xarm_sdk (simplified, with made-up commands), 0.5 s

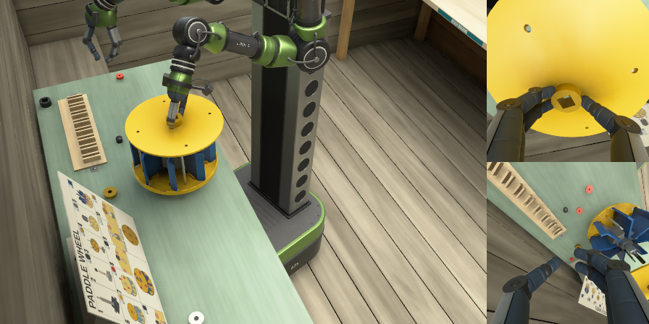R 445 -201 333, 26 22 -94, -64 77 0, 19, tips 0 -18 146, 12 18 147, -12 18 147. L 429 137 307, 14 -15 -98, 75 66 1, 35, tips 0 26 145, 12 -26 146, -12 -27 147. Base. Camera 978 1082 1230, -45 -54 -71, -77 64 -1
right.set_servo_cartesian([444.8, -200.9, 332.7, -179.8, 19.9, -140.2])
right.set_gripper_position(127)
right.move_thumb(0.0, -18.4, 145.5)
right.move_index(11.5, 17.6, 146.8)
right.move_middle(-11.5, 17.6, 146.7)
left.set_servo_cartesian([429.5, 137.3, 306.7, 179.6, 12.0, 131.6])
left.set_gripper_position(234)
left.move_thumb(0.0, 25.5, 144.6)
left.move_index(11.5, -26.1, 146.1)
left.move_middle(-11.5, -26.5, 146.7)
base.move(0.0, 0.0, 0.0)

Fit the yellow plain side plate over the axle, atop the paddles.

right.set_servo_cartesian([445.1, -201.0, 332.5, -179.8, 19.9, -140.2])
right.set_gripper_position(125)
right.move_thumb(0.0, -18.3, 145.6)
right.move_index(11.5, 17.7, 146.7)
right.move_middle(-11.5, 17.7, 146.7)
left.set_servo_cartesian([398.1, 55.4, 286.1, 180.0, 12.1, 131.6])
left.set_gripper_position(133)
left.move_thumb(0.0, 2.4, 136.0)
left.move_index(11.5, -8.9, 141.0)
left.move_middle(-11.5, -6.4, 140.8)
base.move(0.0, 0.1, 0.0)
